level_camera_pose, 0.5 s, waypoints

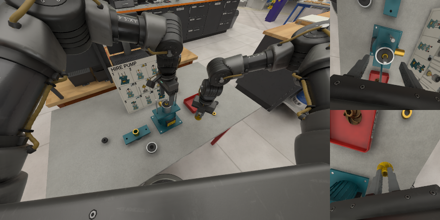R 198 527 366, -1 100 1, 87 1 -50, 14. L 8 397 379, 0 100 0, -50 0 87, 74. Base. Head -6 53. Camera 607, 0 79 61, 100 0 0
R550632341499600501587501450014 L502599345500600500450500587074 B500500500 E500500

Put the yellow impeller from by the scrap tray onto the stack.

R543602342500600500587500450007 L495586328500600500453500588074
